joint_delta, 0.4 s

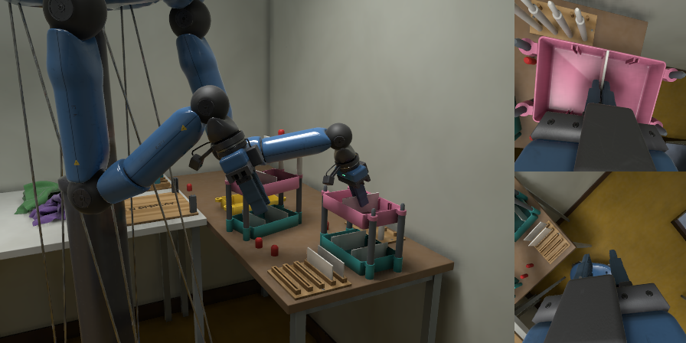R joints -15 -7 139 0 -106 0, 420 -124 324, 42 12 -90, 26 -97 0, 34. L joints 13 9 94 -13 -83 33, 546 376 185, 28 30 -91, 73 -69 0, 7. Torso joints 820. Base. Camera 746 -944 636, -36 89 -27, 93 37 -1

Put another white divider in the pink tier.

L500500499501499500513 B500500500
